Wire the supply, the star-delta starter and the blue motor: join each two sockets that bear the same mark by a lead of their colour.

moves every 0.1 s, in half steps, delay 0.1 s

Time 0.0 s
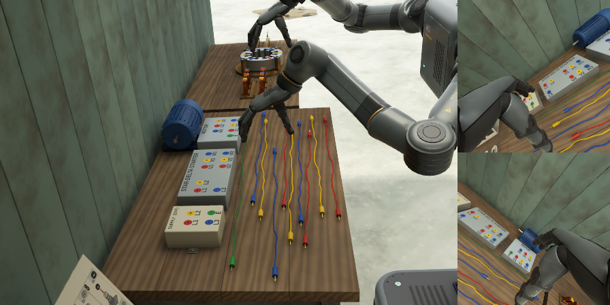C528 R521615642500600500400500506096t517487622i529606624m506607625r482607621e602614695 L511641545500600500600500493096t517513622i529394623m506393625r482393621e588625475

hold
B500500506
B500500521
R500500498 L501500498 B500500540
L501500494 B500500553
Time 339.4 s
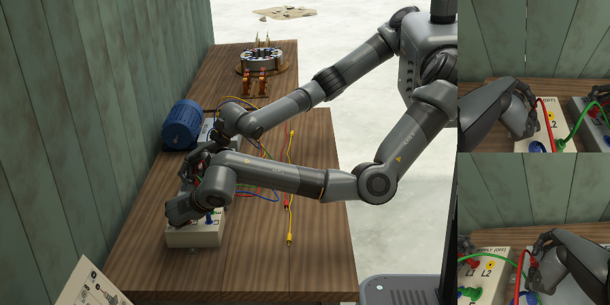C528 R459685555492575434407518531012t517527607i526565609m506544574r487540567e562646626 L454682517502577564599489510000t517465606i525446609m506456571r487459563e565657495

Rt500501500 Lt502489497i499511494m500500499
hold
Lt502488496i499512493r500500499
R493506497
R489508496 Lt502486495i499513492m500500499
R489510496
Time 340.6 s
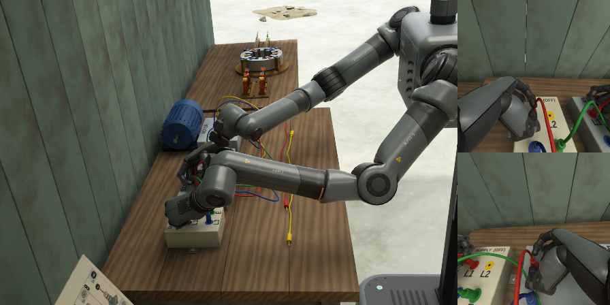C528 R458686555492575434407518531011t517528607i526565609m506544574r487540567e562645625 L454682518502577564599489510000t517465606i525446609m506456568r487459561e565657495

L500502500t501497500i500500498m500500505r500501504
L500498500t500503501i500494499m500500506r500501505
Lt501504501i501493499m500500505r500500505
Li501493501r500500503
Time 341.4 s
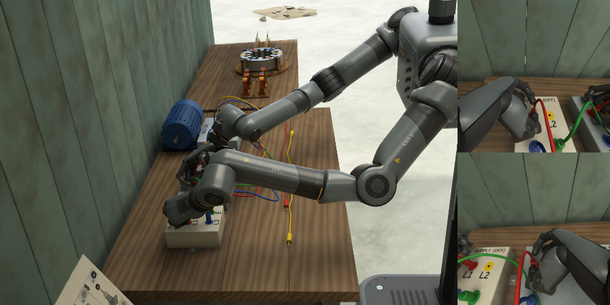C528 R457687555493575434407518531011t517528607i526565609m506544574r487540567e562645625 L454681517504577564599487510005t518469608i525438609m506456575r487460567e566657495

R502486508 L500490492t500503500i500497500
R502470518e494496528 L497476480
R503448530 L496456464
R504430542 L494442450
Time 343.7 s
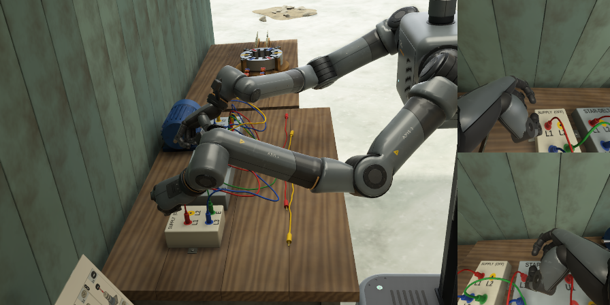C528 R459662566493575434407518531011t517528607i526565609m506544574r487540567e560641641 L453661504504577564599487510009t517472608i526435609m506456575r487460567e561647489

B525500500
B529500500
B522500500
hold
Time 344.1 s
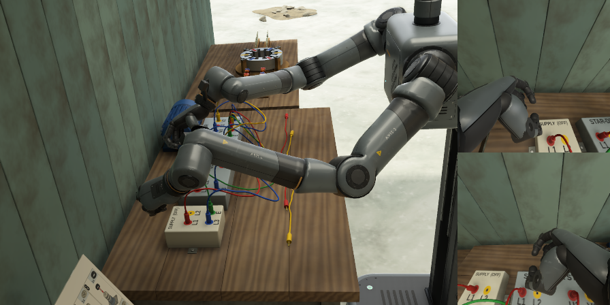C528 R449662567493575434407519531011t517528607i526565609m506544574r487540567e551641642 L442662505504577564599486510009t517472608i526435609m506456575r487460567e552647489

hold
hold
hold
hold
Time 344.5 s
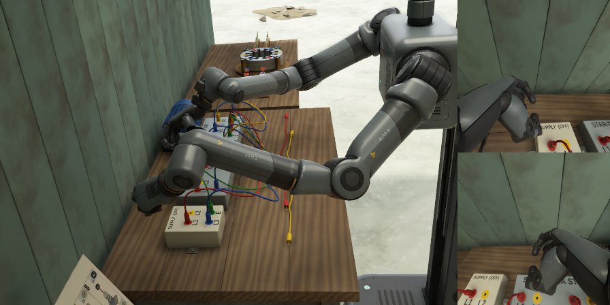C528 R449661567493575434407518531011t517528607i526565609m506544574r487540567e549641643 L442661505504577564599487510009t517472608i526435609m506456575r487460567e550648489

hold
hold
hold
hold
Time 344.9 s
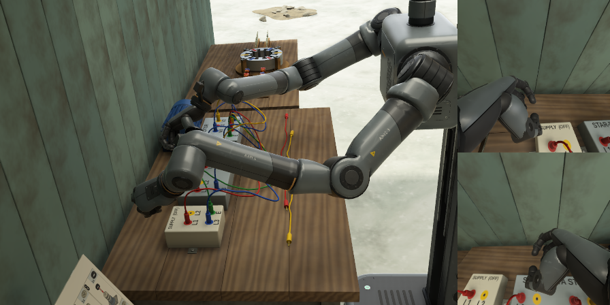C528 R447663567493575434407519531011t517528607i526565609m506544574r487540567e549641642 L441662505504577564599486510009t517472608i526435609m506456575r487460567e550647490

hold
R503500505504500499500 Lt500502500i500499500
R504504509508502498500 L496504501
R504502507506502499500 Li500499500e491508525
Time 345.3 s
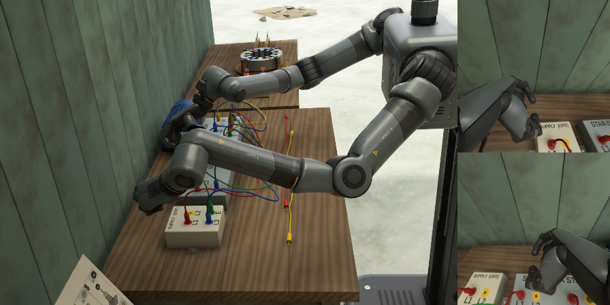C528 R449662568493576436407518532011t517528607i526565609m506544574r487540567e549640642 L442661505504577564599487510010t517473608i526435609m506456575r487460567e550647490

Le481514550
Le477512559
Le477506559
R500500500 Le477500559
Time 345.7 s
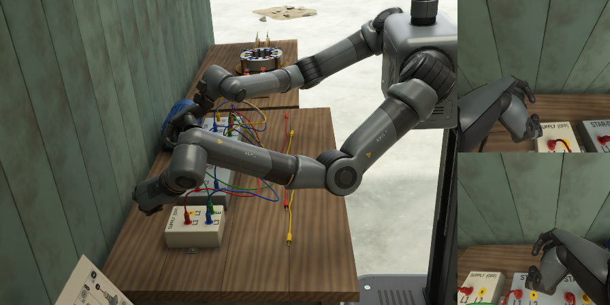C528 R450662569493578437407518533011t517528607i526565609m506544574r487540567e549640643 L442661505503577564599487510012t517473608i526434609m506456575r487460567e547649498

Le476494557
L500500502e476486555
R511498510510500498500 Le483488535
R523498521521502495500
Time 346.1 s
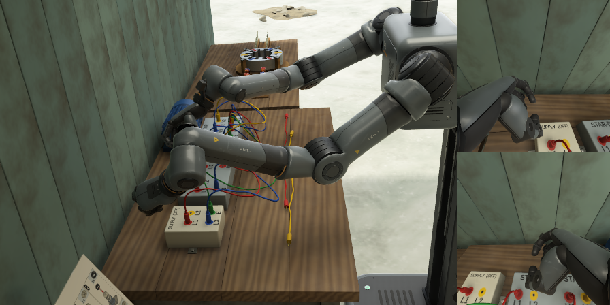C528 R450662569493578438407518533011t517528607i526565609m506544574r487540567e549640643 L442661505503576565599487510012t517474608i526434609m506456575r487460567e542648511

R536496533529504493500 L506498501490500500500
R546496541533504492500 L513498501479498499500
R558496556535504492500 L527496502470496497500
R569498568537504489500 L544494504463494498500
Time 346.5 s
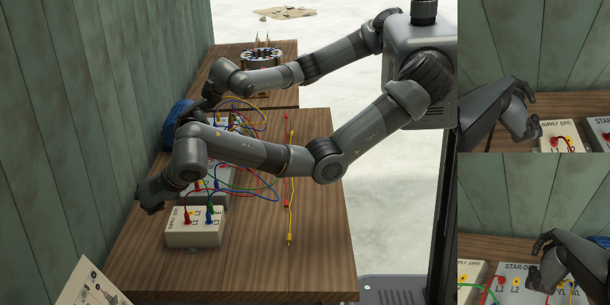C528 R459662577496590457409514539011t517528607i526565609m506544574r487540567e549639647 L444662505503583556598487513012t517474608i526434609m506456575r487460567e542650513

R580498578537504489500e515496556 L565496505458494497500
R588498586537504489500 L582496501456494498500
R598500594535504490500 L600496497456494498500e569562486
R604500603535504490500 L617500499458494495500e582562464
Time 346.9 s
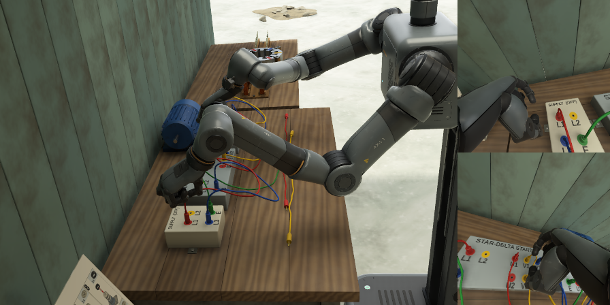C528 R477662596501598483411509546011t517528607i526565609m506544574r487540567e553639659 L459661504501596527597492522012t517474608i526434609m506456575r487460567e551661516

R607502607537506489500e543492578 L627500499458494495500e589556467
R606504603537504489500e539450589 L631500498458494495500
R606510603537504489500e542410599 L631502498456494496500e588542490
R605518605537504489500e546390590 L627502497455494494500e589534487
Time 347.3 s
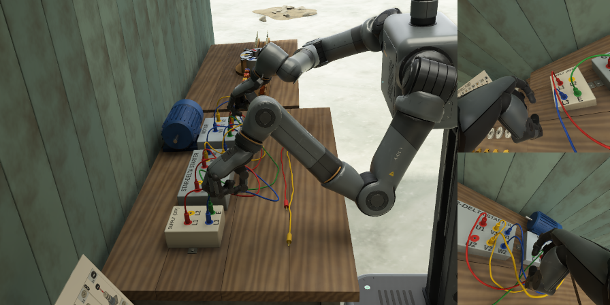C528 R500662619507599509413501550011t517528607i526565609m506544574r487540567e562636677 L487661502502600495596499529012t517474608i526434609m506456575r487460567e570673510

R599528600537506489500e549416569 L615502498457494493500e582522475
R592538594536506487500e548460546 L598502498457494493500e576514472
R580548580536506487500e533470529 L576510499456494496500e568512492
R569558568537506489500e507452513 L556518501456494496500e564512512
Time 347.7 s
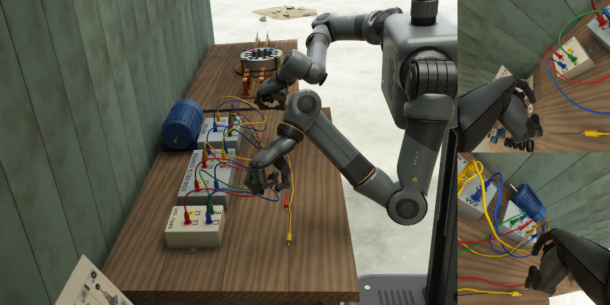C528 R522669641514593535415494553011t517528607i526565609m506544574r487540567e573619693 L510661500505593463594508533012t517474608i526434609m506456575r487460567e589679506

R556564557537504489500e477440491 L536536504458492495500e564510520
R547564544535504490500e452440470 L519554504458492495500e560506511
R536560533533506490500e430446446 L509574502460494495500e552500492
R529554526535506490500e419456426 L502590501464494496500e543496480
